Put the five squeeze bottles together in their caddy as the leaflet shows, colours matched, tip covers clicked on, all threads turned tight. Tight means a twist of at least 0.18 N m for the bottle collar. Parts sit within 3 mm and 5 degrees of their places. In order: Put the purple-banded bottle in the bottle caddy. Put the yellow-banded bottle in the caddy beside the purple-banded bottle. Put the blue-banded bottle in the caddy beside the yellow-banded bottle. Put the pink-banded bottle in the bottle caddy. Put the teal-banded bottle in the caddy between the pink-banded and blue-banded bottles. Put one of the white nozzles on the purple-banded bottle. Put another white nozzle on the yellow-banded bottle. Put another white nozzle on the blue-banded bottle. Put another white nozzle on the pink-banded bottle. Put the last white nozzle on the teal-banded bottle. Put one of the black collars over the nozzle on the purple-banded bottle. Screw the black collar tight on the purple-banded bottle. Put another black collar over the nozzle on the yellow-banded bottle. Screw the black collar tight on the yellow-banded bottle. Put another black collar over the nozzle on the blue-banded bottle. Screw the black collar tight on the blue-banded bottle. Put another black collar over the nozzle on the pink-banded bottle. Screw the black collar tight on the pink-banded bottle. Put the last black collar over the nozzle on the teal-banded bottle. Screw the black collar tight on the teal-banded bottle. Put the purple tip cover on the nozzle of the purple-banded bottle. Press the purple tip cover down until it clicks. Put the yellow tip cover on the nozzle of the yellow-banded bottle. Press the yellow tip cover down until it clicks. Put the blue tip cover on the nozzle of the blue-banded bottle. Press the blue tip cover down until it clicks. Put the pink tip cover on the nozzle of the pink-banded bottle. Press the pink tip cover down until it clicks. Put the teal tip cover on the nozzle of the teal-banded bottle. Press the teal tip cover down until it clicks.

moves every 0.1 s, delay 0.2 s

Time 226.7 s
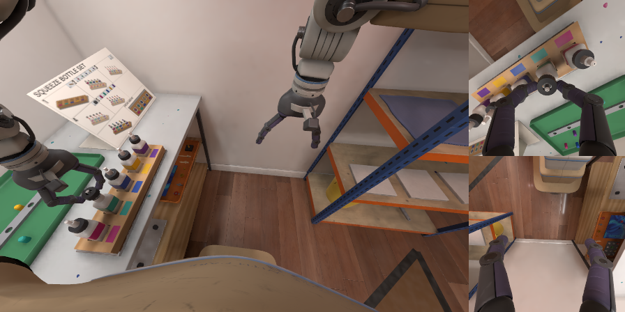C552 R535577323500600500401500511126t500426646i500574647e576501289 L404596295501600500443500417027t500523646i500479646e448494297

L500509498e498508507
L501505498e500505504
Le501502501
hold
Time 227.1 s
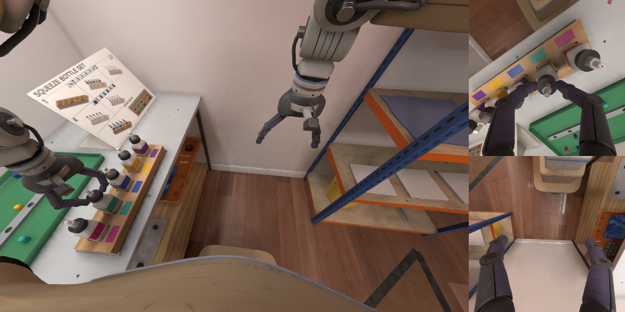C552 R535577323500600500401500511126t500426646i500574647e576501289 L404601295501600500443500418027t500523645i500479646e446496299

hold
L500499499500523500500t500484494i500523491
L500499499500546501500t500475489i500535483
L500500499500555501500t500472487i500539479e502500500
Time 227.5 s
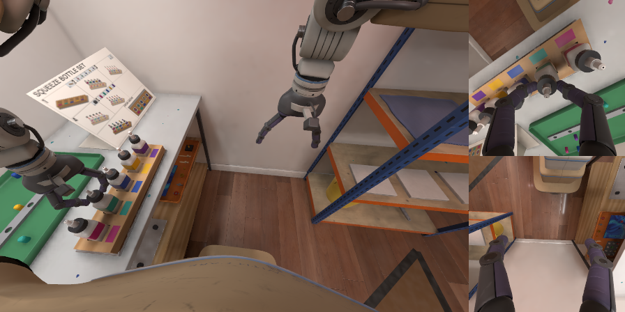C552 R535577323500600500401500511126t500426646i500574647e576501289 L404600295501600500433500425027t500522645i500479646e446497299

L501500499500557500500
L500499499499557500500i500540478
L500499498499556501500
L500499498500556501500e501500499
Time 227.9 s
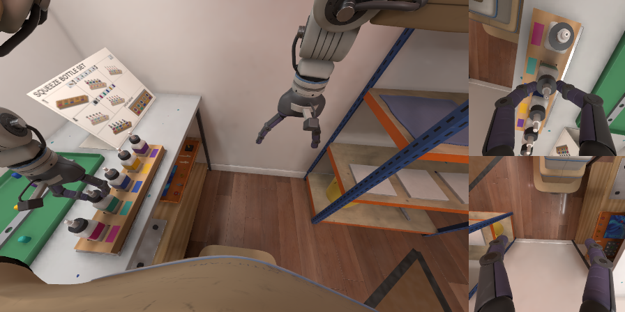C552 R535577323500600500401500510126t500426646i500574647e576501289 L404601295500600499401500488026t500521645i500479646e446496299

L500499498500555500500
L500499498500556500500
L500499499500555500500
L500499499500555501500e501500499
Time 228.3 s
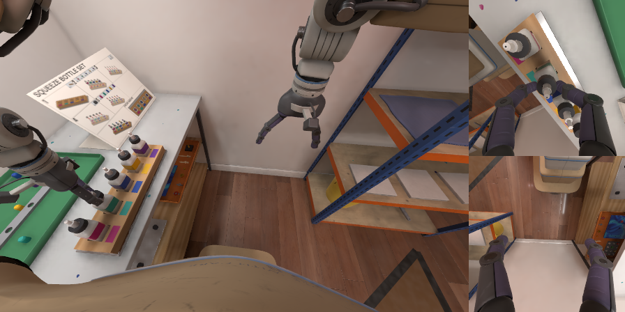C552 R535577323500600500401500511126t500426646i500574647e576501289 L403601295499600499425500566026t500521645i500479646e446496299

L500499499500556501500
L500499499500556500500
L500499499500555500500
L500499499500556500500e498499499
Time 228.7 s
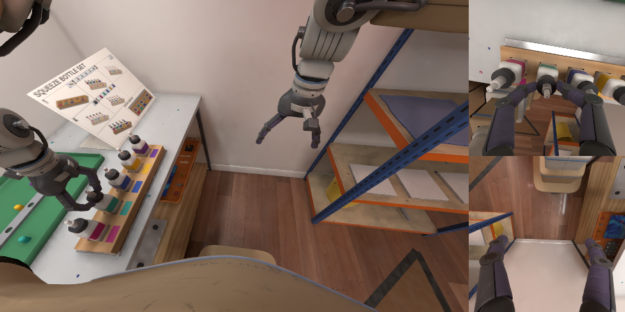C552 R535577323500600500401500511126t500426646i500574647e576501289 L403601295498600499498501600026t500521645i500479646e447496299

L500499499500557500500
L500499499500557500500
L500500499500556500500e498499501
L500500499500555500500
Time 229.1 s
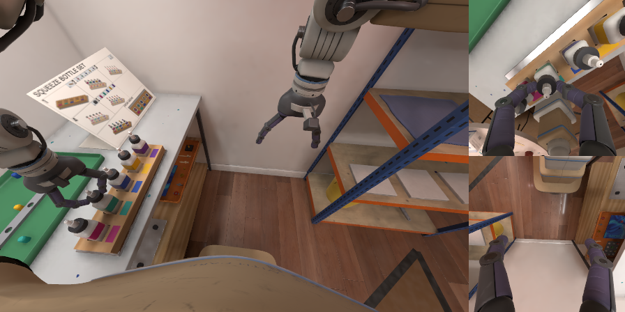C552 R535577323500600500401500511126t500426646i500574647e576501289 L403601295499600500573501569026t500521645i500479646e446496299

L500499499500556500500
L500499499500556500500e498499500
L501500499500556500500t500479492i500532486
L501500499500557500500t500493498i500512497
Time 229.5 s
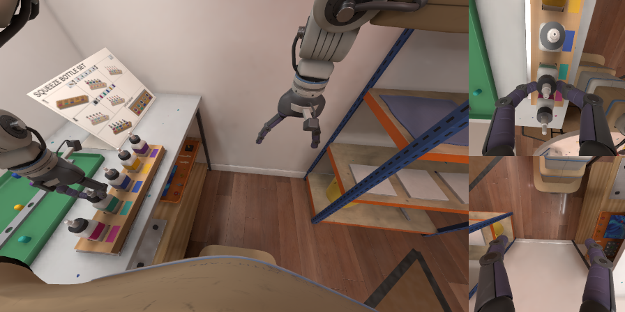C552 R535577323500600500401500510126t500426646i500574647e576501289 L403601295500600501599500483026t500521645i500479646e445495299

L501499499500551500500t500501500i500499500e499500500
L500499499500518500500t500503500i500497500
L500499499500483500500t500504500i500495500
L500499499500458500500
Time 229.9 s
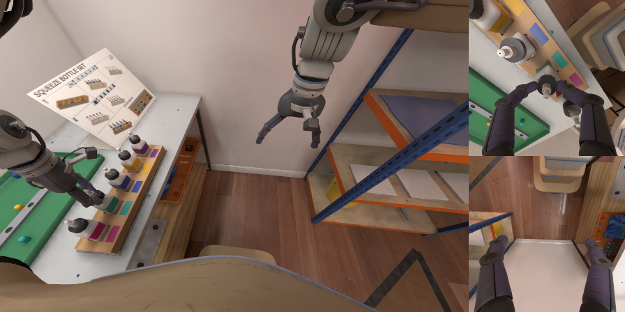C552 R535577323500600500401500511126t500426646i500574647e576501289 L403601295500600501571500430031t500524645i500477646e444494298

L501499499500447500500e502501500
L501499498500442500500
L501498498500442500500
L501498499500442500500
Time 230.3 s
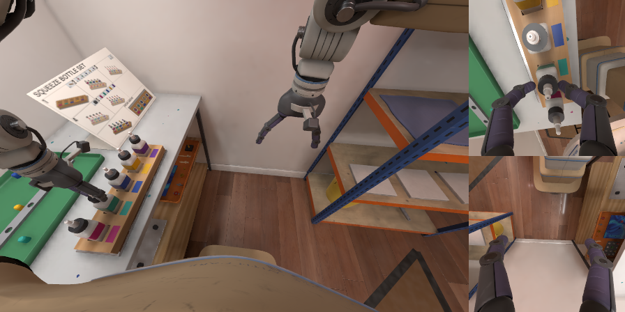C552 R535577323500600500401500510126t500426646i500574647e576501289 L403601295500600500600500494037t500527645i500473647e444495298

L500499499500443499500i500499500e500501502
L500499499500442499500t500501500
L501499499500441500500i500499500
L501498498500442500500t500502501i500499500e503501500
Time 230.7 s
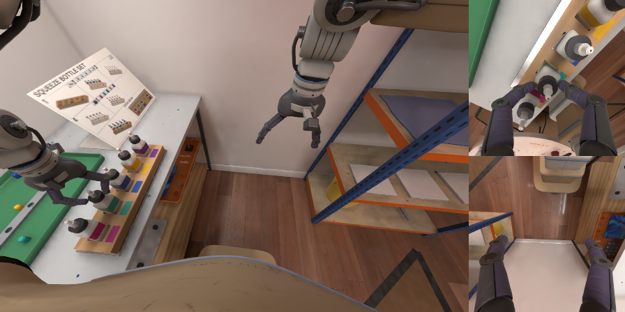C552 R535577323500600500401500511126t500426646i500574647e576501289 L403601295501600500570499572038t500527645i500473647e444496299

L501498498500441500500
L501498499500441500500
L500499499500441500500e502501501
L500499499500442500500
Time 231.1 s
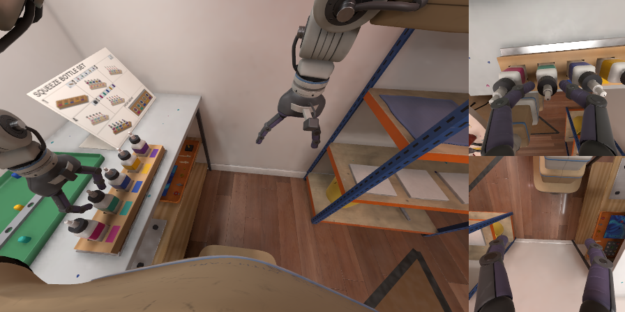C552 R535577323500600500401500511126t500426646i500574647e576501289 L403601295500600500501500600040t500529646i500472647e445496299

L501499499500442500500
L501498499500442500500e502501500
L500498498500443500500
L500499498500443500500
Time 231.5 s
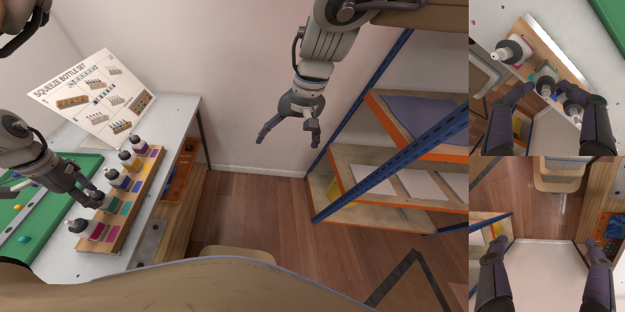C552 R535577323500600500401500511126t500426646i500574647e576501289 L404601295500600500424500565041t500529646i500472647e446497299

L501499499500442500500
L501498499500441500500e501500500
L501498499501442500500
L501499498501441500500
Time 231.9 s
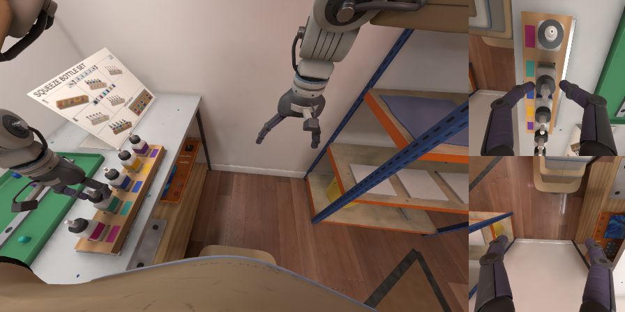C552 R535577323500600500401500511126t500426646i500574647e576501289 L403601295499600500401499486041t500529646i500472647e446498300

L500499498500443500500
L500498499500442499500e500501500
L500498499501443500500t500494500i500505500
L501499499500449500500
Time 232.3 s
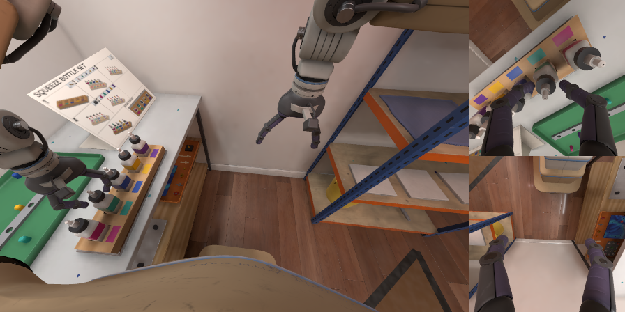C552 R535577323500600500401500511126t500426646i500574647e576501289 L403601295500600500456500410041t500529646i500472647e446498300

L501499499500458500500t500494500i500505500e500500501
L500498499500475500500t500494500i500505500
Lt500499500i500505500
L501499498t500495498i500508498
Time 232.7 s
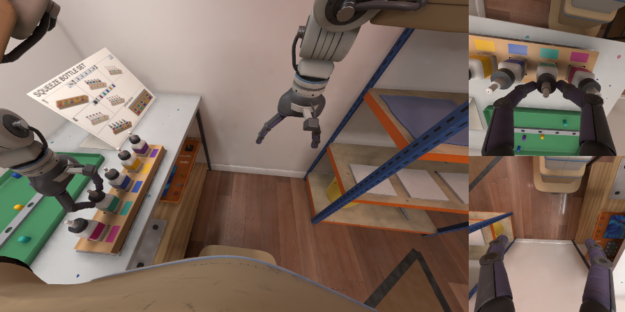C552 R535577323500600500401500510126t500426646i500574647e576501289 L403601295499600500513500401031t500523647i500476647e447498300

Lt500485494i500521492
Lt500476489i500532484
L501499499500512500500t500473488i500536481
L501499499500534500500t500473488i500537481
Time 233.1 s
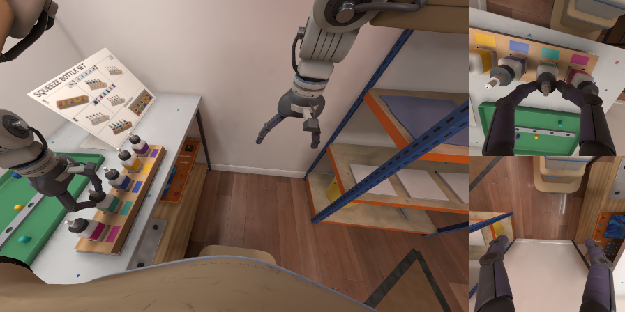C552 R535577323500600500401500511126t500426646i500574647e576501289 L403602295500600500516500401026t500521646i500478646e446498300

L501499499500549500500t500473487i500539479
L501499499500555500500t500473487e500500499
L500499499500555500500
L500499498500557500500
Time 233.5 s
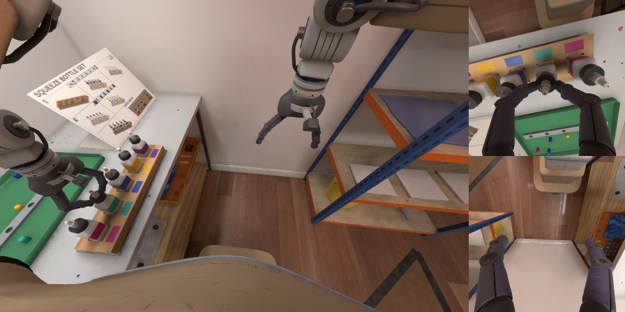C552 R535577323500600500401500511126t500426646i500574647e576501289 L403602295500600500455499411024t500519645i500479646e446498300

L501499498500555500500
L501499498500555500500e500499500
L500500498500556501500
L500500499500555501500
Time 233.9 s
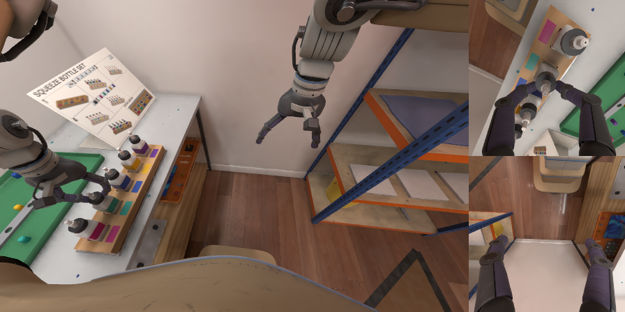C552 R535577323500600500401500511126t500426646i500574647e576501289 L403602295500600500404500473024t500519645i500479646e446497300

L501499499500555500500e500500500
L501499498500557500500
L500499498500556501500
L499499499500555501500e501500500
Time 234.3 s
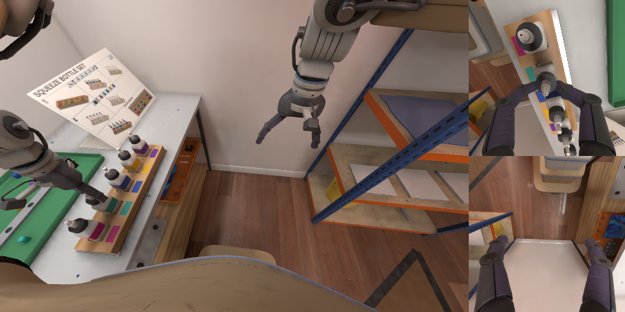C552 R535577323500600500401500510126t500426646i500574647e576501289 L404602295500600500415500553024t500519645i500479646e445497300

L500500499500556500500
L500500499500556500500
L500499499500555501500e501500499
L499499499500556501500
